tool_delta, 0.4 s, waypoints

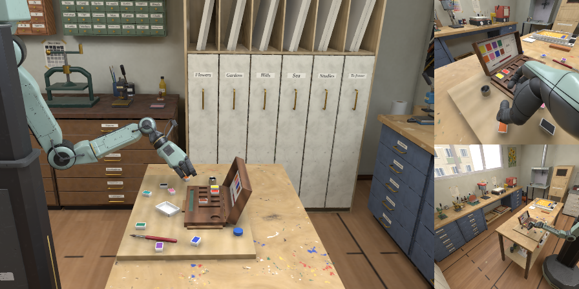R -95 635 1355, 50 83 24, 43 0 -90, 21, tips 22 29 128, 22 84 131, 8 52 90, -13 48 80. Base. Camera 713, 0 35 94, 100 -1 0

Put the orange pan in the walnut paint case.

R459452506512480479501t500500500i500500500m500500500r500500500
